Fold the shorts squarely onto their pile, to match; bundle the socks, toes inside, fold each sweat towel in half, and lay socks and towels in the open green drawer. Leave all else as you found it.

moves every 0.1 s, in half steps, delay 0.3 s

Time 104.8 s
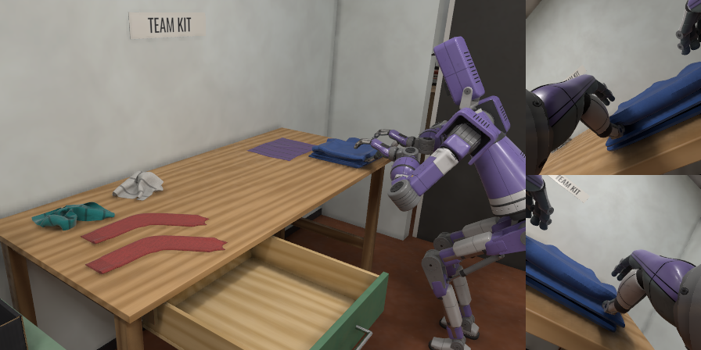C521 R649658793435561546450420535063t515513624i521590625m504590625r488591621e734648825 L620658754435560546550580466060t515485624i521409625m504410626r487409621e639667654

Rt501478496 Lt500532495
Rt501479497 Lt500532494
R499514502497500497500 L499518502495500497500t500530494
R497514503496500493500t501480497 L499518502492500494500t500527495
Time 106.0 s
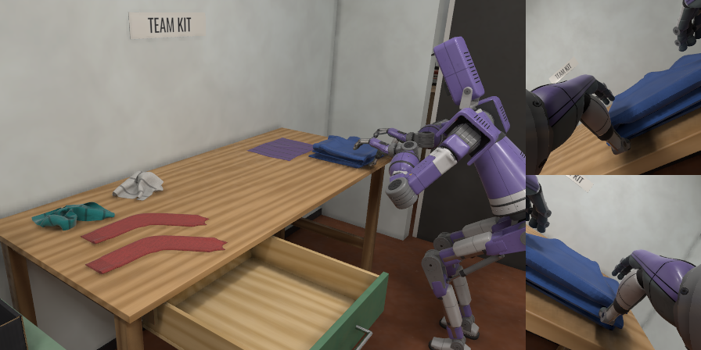C521 R649658792442571540442430542072t516504622i521591625m504591625r488591621e733646826 L621659754443572540559570459084t517509621i521409625m504409626r487409621e637665656

R498498500493500489500t499505502 L500496500493500489500
R500498500491500490500t498510503 L502496500491500490500
R500496500491500490500t498510503e493484506 L500496500491500490500
R500496500491500490500t499505502 L500498500491500490500
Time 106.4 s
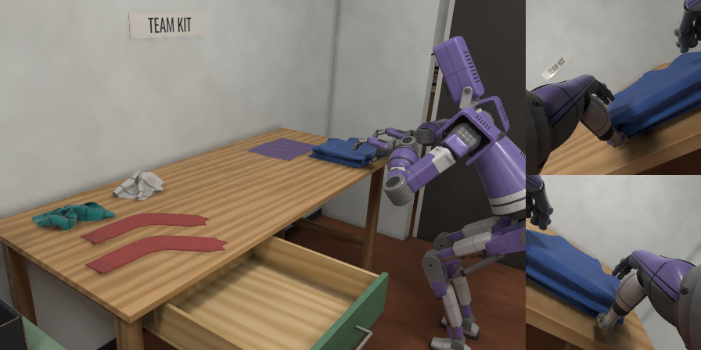C521 R649659792449578536437437545082t517494621i521591625m504591625r488591621e732644826 L621659754449578536564562455073t515498624i521409625m504409626r487409621e635663659

R500496500491500490500 L500498500491500488500
R500498500493500489500 L500496500493500487500
R500498500493500487500 L500496500493500489500
R502498500491500488500 L500498500491500490500
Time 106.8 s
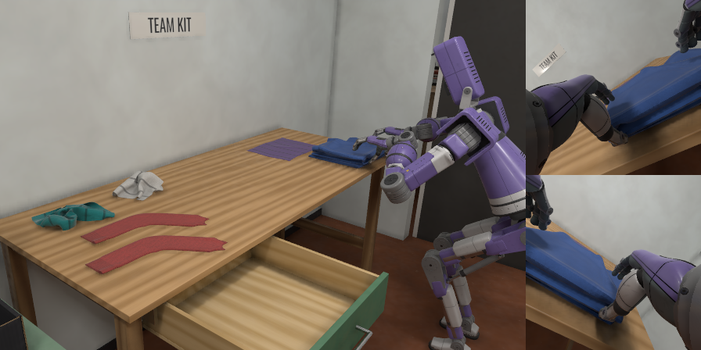C521 R649658792456584531432446550073t515503624i521591625m504591625r488591621e731641826 L621659754456585530569553451073t515498624i521409625m504409626r487409621e633662662

R502496500491500490500 L500498500491500490500
R500496502493500489500 L500498500491500490500
R500498500494500491500 L500496500494500491500
R500498500495500495500 L502498500496500493500
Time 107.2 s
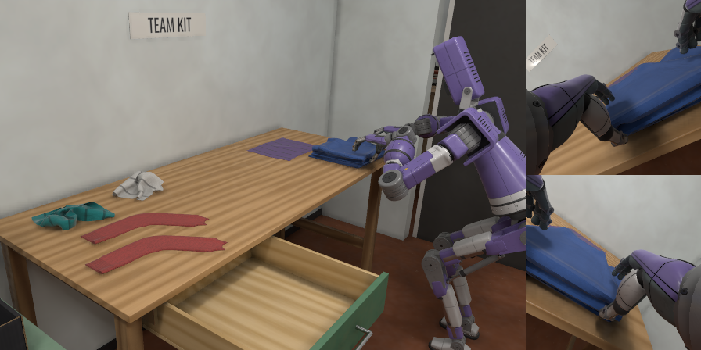C521 R650658792462589526428454552072t515503625i521591625m504591625r488591621e730640827 L621658753462589526572546448073t515498624i521409625m504409626r487409621e631661665

hold
L500500500
Le495494497
hold
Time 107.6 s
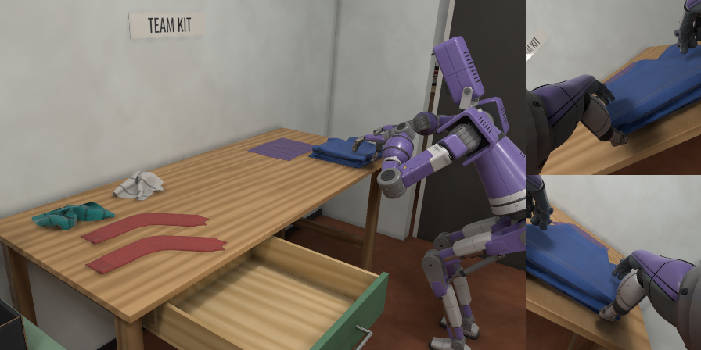C521 R650658792466591523426459553072t515503625i521591625m504591625r488591621e729639827 L622658753467592523574540447073t515498624i521409625m504409626r487409621e630660667

hold
R500484500499500494500 L500484500497500497500
R498464500496500491500e485472506 L498466500494500493500
R494444501491500488500e476456503 L495444503491500488500
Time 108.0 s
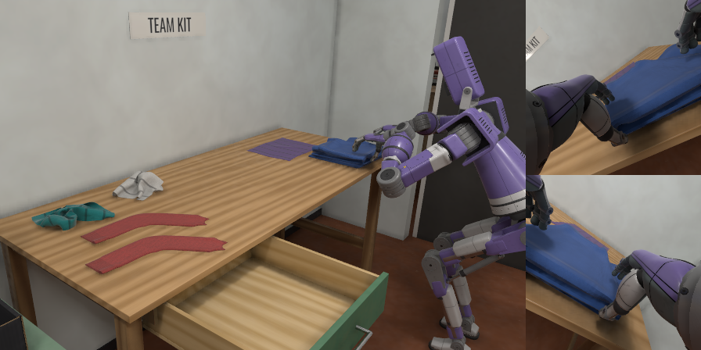C521 R650658792467591523426459553072t515503625i521591625m504591625r488591621e729639827 L622658753467592523575540447073t515498624i521409625m504409626r487409621e630659667

R491428504488500484500 L493430506488500484500
R489420507488498482500 L491420506488500484500e465428551
R488422509491498486500e476438502 L488422509491500486500e463410533
R484424510493500487500e484422502 L482424512491500488500e463404519
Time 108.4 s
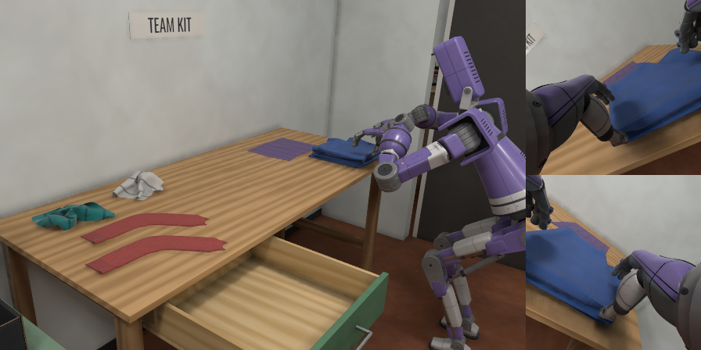C521 R649647792474595518423469555072t515503625i521591625m504591625r488591621e725631827 L621647754474595518577531445073t515498624i521409625m504409626r487409621e626653676

R479428515493500489500e490418500 L479428515493500489500e475408514
R479440515494500493500e491440498 L478440513494500493500e483422508
R482460512495500495500e491468496 L482460510497500495500e490442502
R489478507 L489478507e496468501
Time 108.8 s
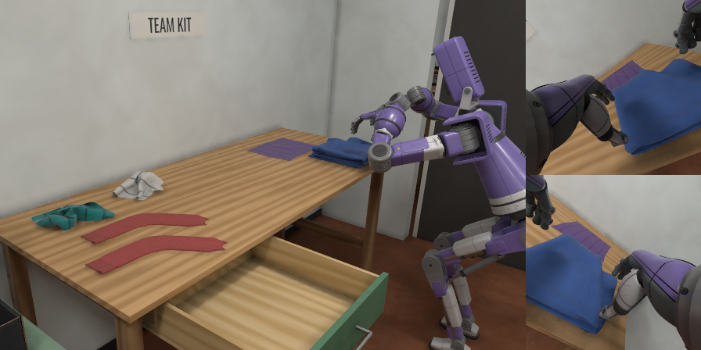C521 R646631794484598512420480556072t515503625i521591625m504591625r488591621e721616828 L618632756483598512580520443073t515498624i521409625m504409626r487409621e619633681

Le498490499
hold
hold
hold
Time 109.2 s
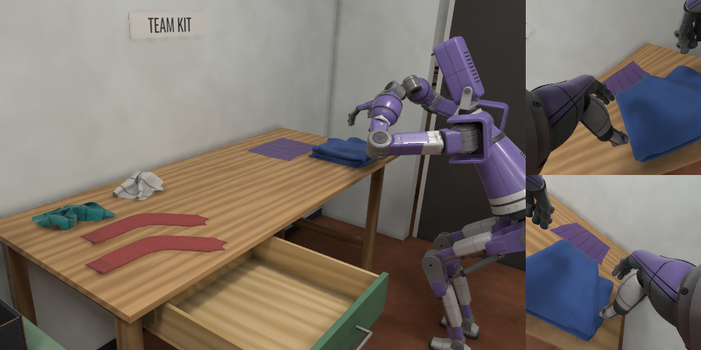C521 R644626796486599510419483557072t515503625i521591625m504591625r488591621e719612827 L616626757486598510580517443073t515498624i521409625m504409626r487409621e618626682

B501501500
B503503501
B505506502
B507509503
B509511504
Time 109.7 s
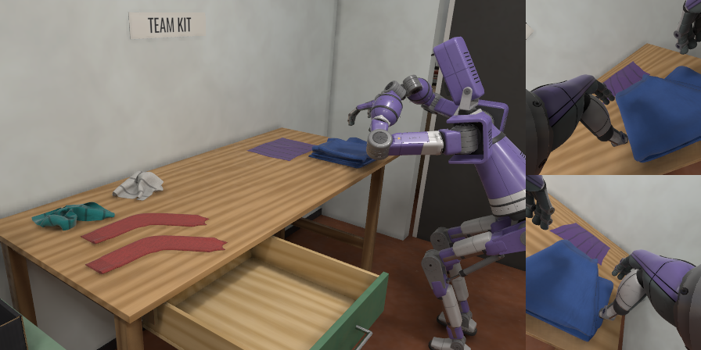C521 R644626796486599510420483557072t515503625i521591625m504591625r488591621e718612827 L616626757486598510580518443073t515498624i521409625m504409626r487409621e617626681

B511513505
B513515505
B514517506
B516519507
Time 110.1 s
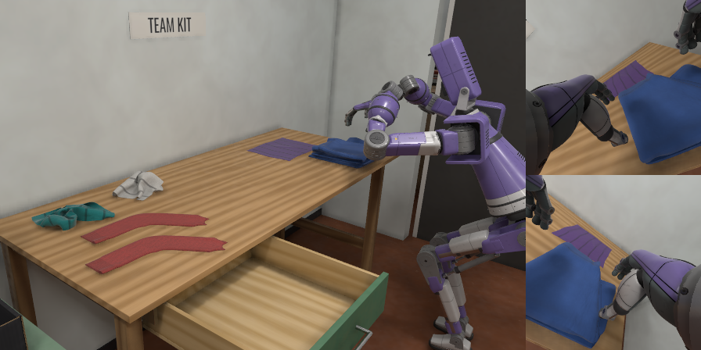C521 R638626793486599510419483556072t515503625i521591625m504591625r488591621e712612825 L610626755485598510581518444073t515498624i521409625m504409626r487409621e612626678

B518521508
B520524508
B522526509
B523528509
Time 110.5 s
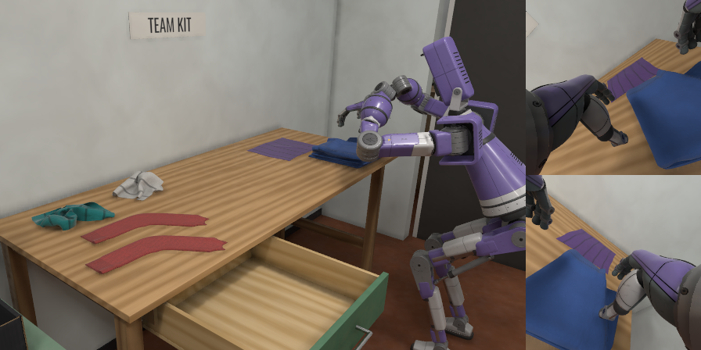C521 R627626788486599509418483555072t515503625i521591625m504591625r488591621e699612821 L600626749485598510582518445073t515498624i521409625m504409626r487409621e602626673

B525529510
B526531511
B528533512
B529535512
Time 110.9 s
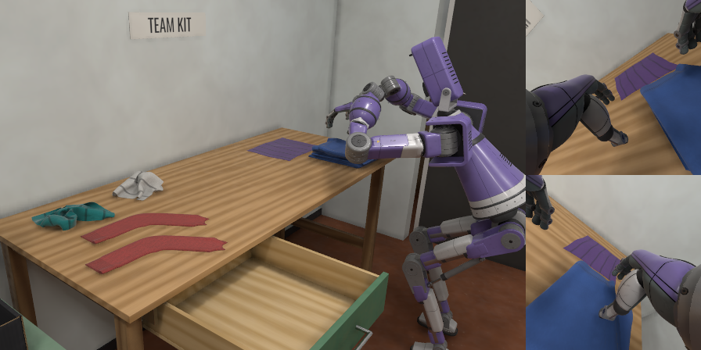C521 R611626781486599509417483552072t515503625i521591625m504591625r488591621e682612816 L585626742485598509583518447073t515498624i521409625m504409626r487409621e589626665

B529535512
B530537513
B531538513
B533539513
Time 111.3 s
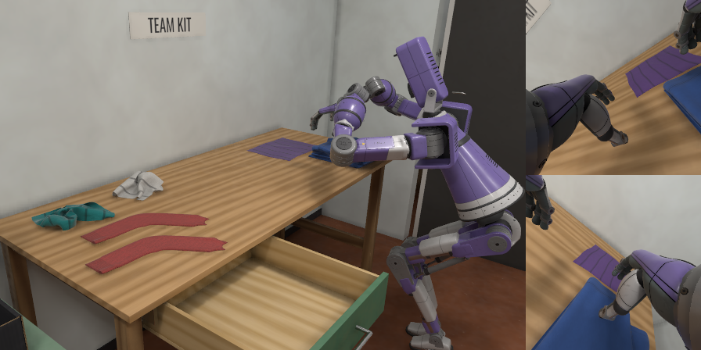C521 R588626770485599509415483549072t515503625i521591625m504591625r488591621e660612809 L564626730485598509585518451073t515498624i521409625m504409626r487409621e572626654

B534540514
B534541514
B534541514
B535542515
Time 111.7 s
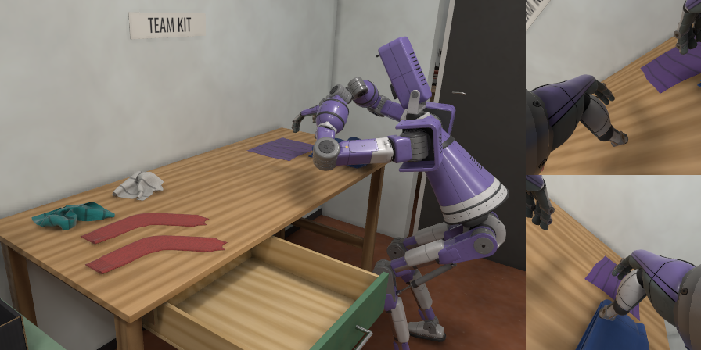C521 R568626760485599508413483546072t515503625i521591625m504591625r488591621e635612799 L545626718484598508587518454073t515498624i521409625m504409626r487409621e554626642

B535541515
B535543515
B536543515
B535542514
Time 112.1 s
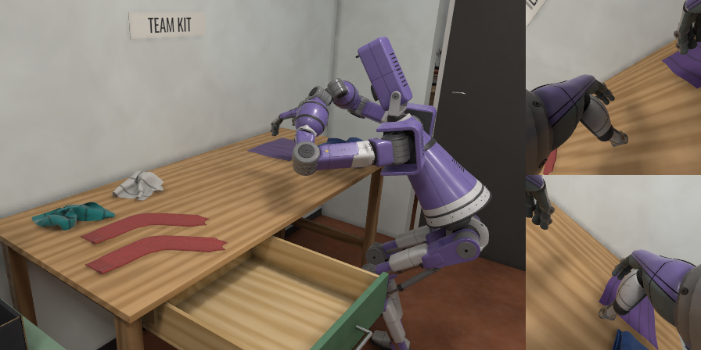C521 R541626744485599507411483542072t515503625i521591625m504591625r488591621e610612788 L520626702484598507589518458073t515498624i521409625m504409626r487409621e535626627

B536543515
B535543515
B534541514
B534541514
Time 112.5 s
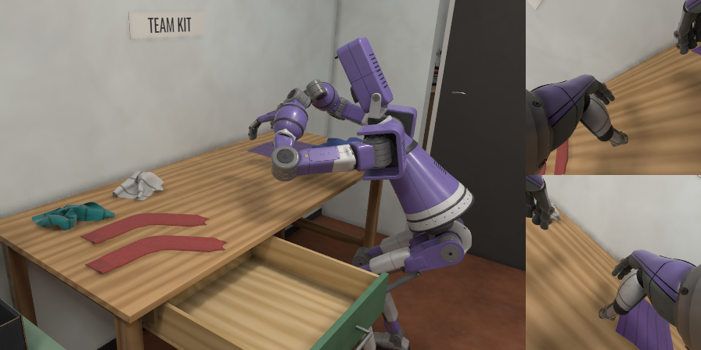C521 R517626729484599507409483538072t515503625i521591625m504591625r488591621e584612776 L498626685484598507591518462073t515498624i521409625m504409626r487409621e516626612

B533539513
B533539514
B531538513
B530537513
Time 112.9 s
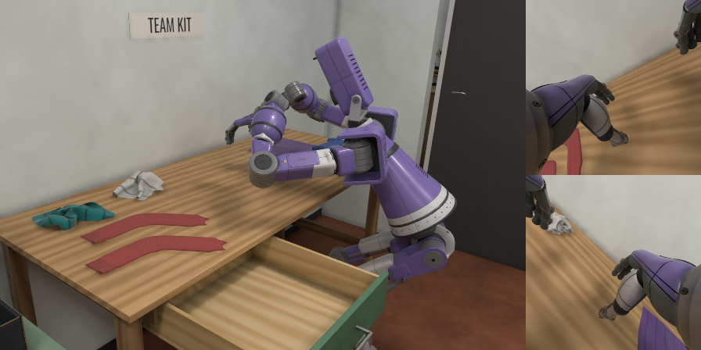C521 R498626715484599506408483535072t515503625i521591625m504591625r488591621e559612762 L480626671484598506592518465073t515498624i521409625m504409626r487409621e498626596

B530536512
B529534512
B528533512
B526531511
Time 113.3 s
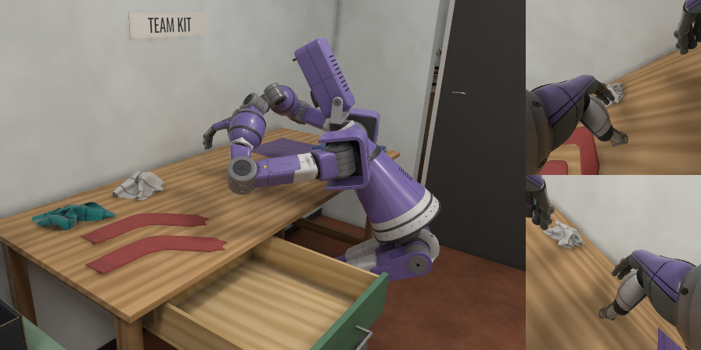C521 R475626698484599505406483531072t515503625i521591625m504591625r488591621e538612750 L459626653483598506593518469073t515498624i521409625m504409626r487409621e483626581

B525529510
B523527509
B522526509
B520524508
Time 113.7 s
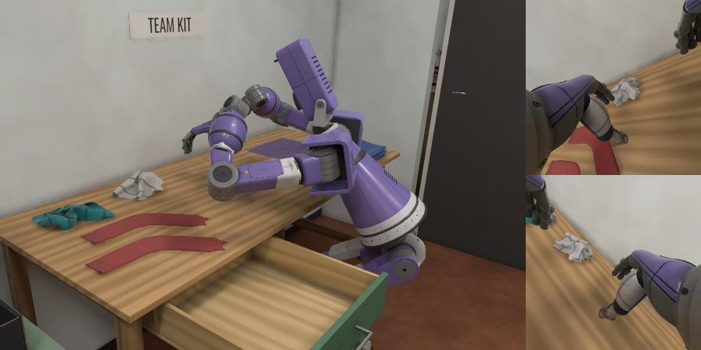C521 R460626686484599505406483528072t515503625i521591625m504591625r488591621e520612738 L446626640483598505594518472073t515498624i521409625m504409626r487409621e471626568

B518522508
B516520507
B515518506
B513515505
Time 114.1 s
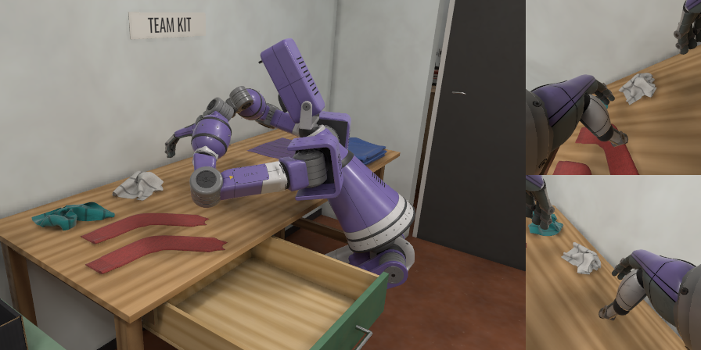C521 R446626674484599505405483525072t515503625i521591625m504591625r488591621e506612729 L433626628483598505595518474073t515498624i521409625m504409626r487409621e461626557

B511512505
B509510504
B507508503
B505506502
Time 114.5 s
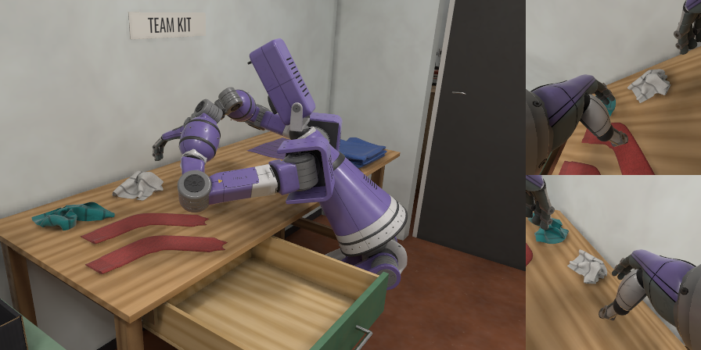C521 R438626666484599504404483524072t515503625i521591625m504591625r488591621e497612723 L426626620483598504595518476073t515498624i521409625m504409626r487409621e455626550

B503504501
hold
hold
hold
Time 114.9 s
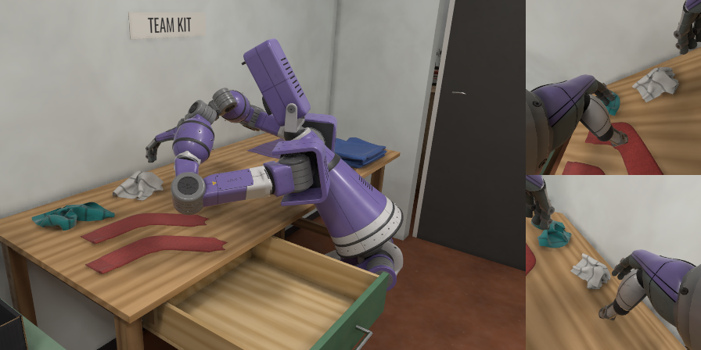C521 R435626664484599504404483523072t515503625i521591625m504591625r488591621e494612720 L423626618483598504596518476073t515498624i521409625m504409626r487409621e453626548

R502502491500492500500t500503500i500495500m500496500r500496500 L492502492500502500500t500494501i500506501m500504500r500504500e505492485
R503504479501484498500t500508500i500490500m500490500r500490500 L481504480500506498500t500489501i500511501m500509500r500510500e511482460
R504506466501474496500t500511500i500487500m500488500r500487500 L470506466499508496500t500487500i500513500m500512500r500512500e519474440
R507508457501466496500t500511500i500487500m500488500r500488500 L463508457499510494500t500490500i501511500m500512500r500512500e522480444
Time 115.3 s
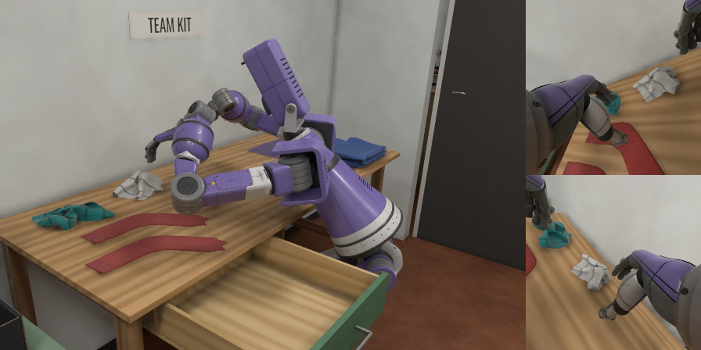C521 R435626663483599504404483523072t515503625i521590625m504591625r488591621e494612720 L423626618483598504596518476073t515498624i521409625m504409626r487409621e453625547

R506510455501464496500t500510500i500495500m500493500r500494500 L461510456497512497500t500491500i501505500m500507500r500505500
R506512454503462495500t500508500i500495500m500495500r500495500 L461512456497512497500t500498500i500505500m500506500r500505500
R506516454503462495500t500503500m500496500r500496500 L461514458499512496500t500497500r500504500
R506516455501462496500t500499500i501500500m501500500 L464514459499512496500t500498499m500502499
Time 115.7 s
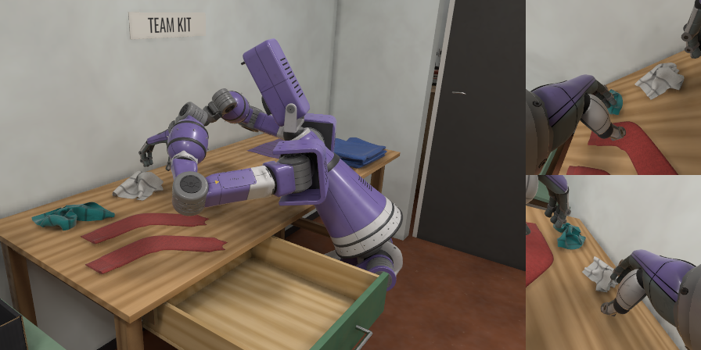C521 R437628655486599502401486500044t515516625i521575625m504576625r488576621e493613719 L416628609486599504594514469043t515483625i521425626m504424626r487424621e457622535

R508516455501462494500t500507499i500496500m500497500 L464518459499512494500t500488498i500507499m500504499
R507516457501464494500t500502500i500499500m500499500 L466516461497512495500t500499500i500502500m500501500
R506518455501462496500t500507499i500496500m500498500 L464518461497512497500t500492499i500505499m500503500
R507520457501462496500t500498500i500501500m500501500 L467518463499512496500t499504501i500497501m500499501
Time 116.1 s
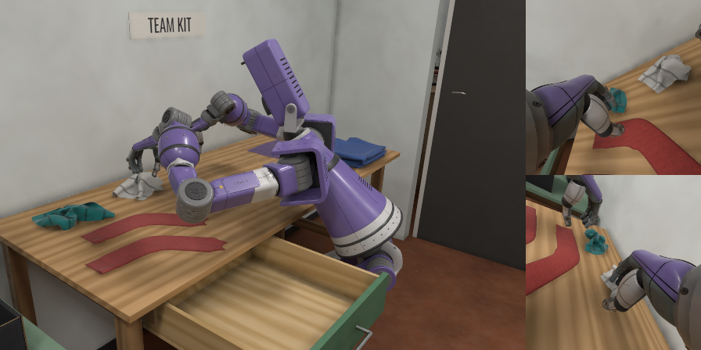C521 R438630646489599500404489476039t515519625i521573625m504573625r488573621e490616717 L409631601489599503592511461037t515480624i521428625m504427625r487427621e461624529

R507522457503464495500t500498500 L469520464499512496500i500497500m500499500
R507520457503464495500 L470522466497512497500
R507522457501462494500 L470522466497512497500t500502500
R507524459501462494500e485510479 L470522468499512494500
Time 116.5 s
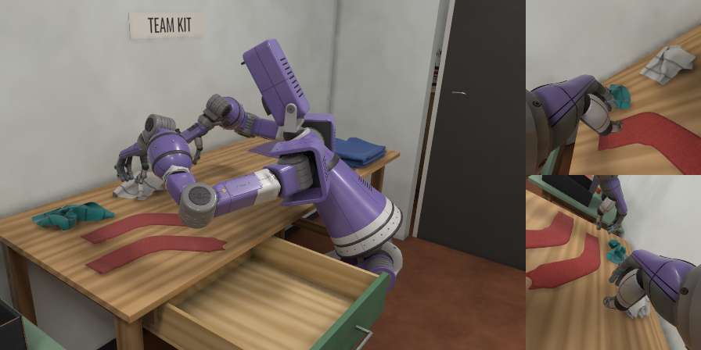C521 R440635636493600499415494448034t515523624i521571625m504572625r488572621e488619714 L401635592494600503588507452032t515477624i521430626m504429625r487428621e463626526

R507524459501462496500m500499500e484508477 L472524467497512495500
R507522457501462496500 L472524469497512497500
R507524457501462496500 L472524469497512497500
R507526459503464495500 L475524471499512496500
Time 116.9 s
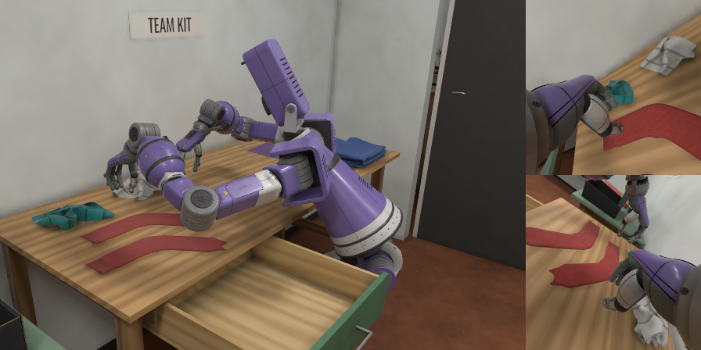C521 R441639628497600499430497429035t515522624i521572625m504573625r488572621e484622709 L396639586497600502584503446035t515478624i521428625m504428625r487428621e464627525

R507526461501464498500 L475526473500514498500
R507526461500462500500 L477526472500514500500
R507530461500462500500 L478528474500514500500
R507532459500462500500 L478532474500514500500
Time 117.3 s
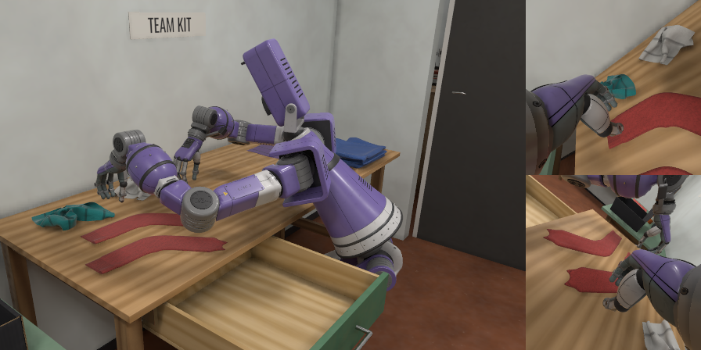C521 R443645619500600500455500411035t515522624i521572625m504572625r488572621e480625703 L390645579500600500577500437035t515479624i521428625m504428625r487428621e463628526

R507534461500462500500 L478534474498516500500
R506534464500464500500 L480534476498516500500
R508538463500462500500 L482536477500514500500
R508538463500462500500 L483538479500514500500
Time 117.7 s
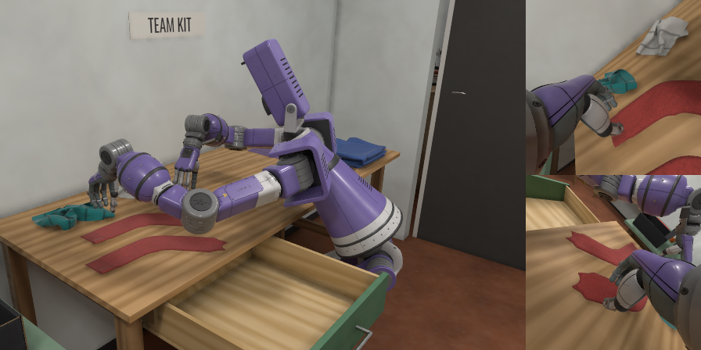C521 R444650611500600500478500403035t515522624i521572625m504572625r488572621e477630696 L386651574500600500571500430035t515479624i521428625m504428625r487428621e463630527

R508540463500462500500 L483540479500516500500
R506538466500464500500 L483540481500514500500
R506534472500470500500 L486534485500512500500
R504522481500478500500 L491522490500508502500
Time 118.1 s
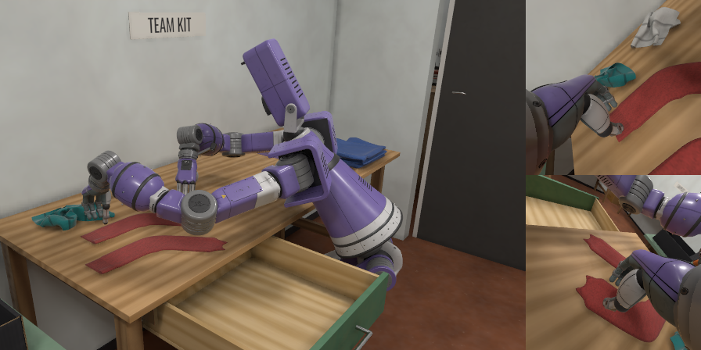C521 R446659603500600500509500400035t515522624i521572625m504572625r488572621e475634687 L382659569500600500562500421035t515479624i521428625m504428625r487428621e462631529

R502512489 L497510495
R501504496 L500504498500502500500
R500500500500500500500
R500500500
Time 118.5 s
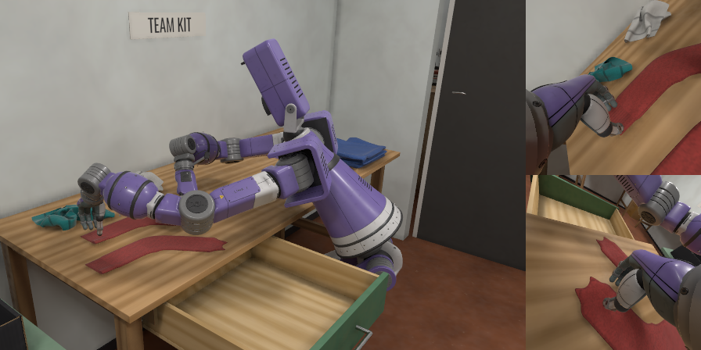C521 R447664598500600500525500403035t515522624i521572625m504572625r488572621e474636681 L380664567500600500557500418035t515479624i521428625m504428625r487428621e461633531

hold
R500510500 L498508500
R500518500 L498518499
R498524500 L498524499
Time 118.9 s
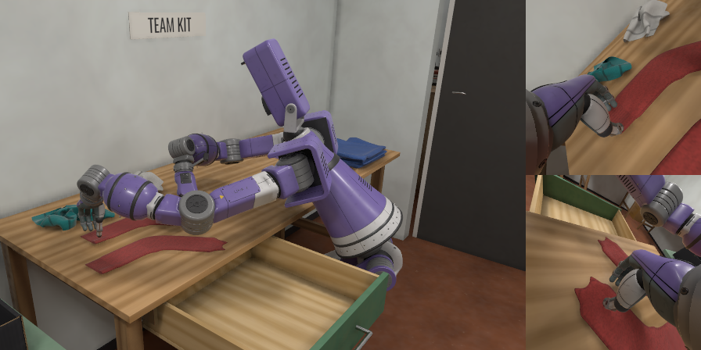C521 R447665598500600500525500403035t515522624i521572625m504572625r488572621e474636681 L380665567500600500556500417035t515479624i521428625m504428625r487428621e461632532

R498522500 L498524499
R500518500 L500518500
R500510500 L500510500
R500506500 L500506500
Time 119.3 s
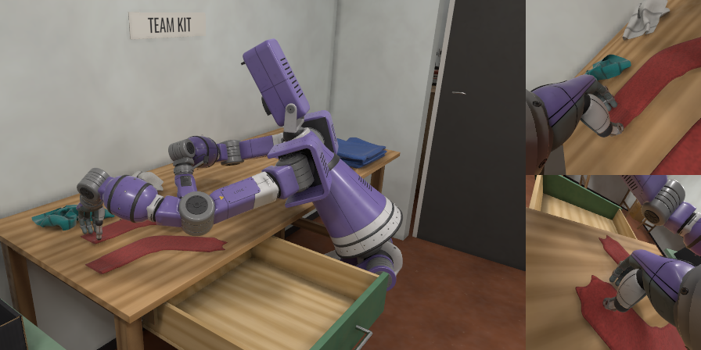C521 R447669598500600500525500403035t515522624i521572625m504572625r488572621e475639681 L379669567500600500556500417035t515479624i521428625m504428625r487428621e461634532

R500506500 L500508500
R500508500 L500508500
R500508500 L500510500
Li500499501
